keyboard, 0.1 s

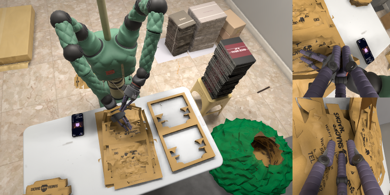R -72 1204 435, 60 52 -60, 37 -85 -37, 24. L -108 1006 477, -50 55 -67, -67 -73 -11, 5. Camera 1989, 3 87 49, 100 -4 0

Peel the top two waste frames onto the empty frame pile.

R> f5 L> d1 r7 s6 x5
